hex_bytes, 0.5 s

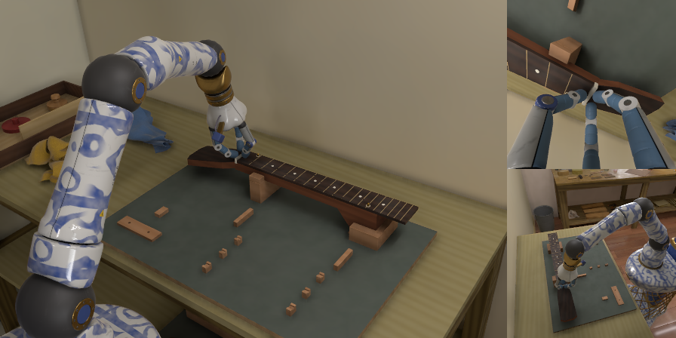R -65 672 1153, 19 97 16, -77 5 64, 11, tips 0 -17 146, 9 6 146, -12 6 145. Base. Camera 777, -2 53 85, 100 5 0

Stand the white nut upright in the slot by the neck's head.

7FD7F875F7E592A7C7E638008057FA83181A8007F580D800800800800
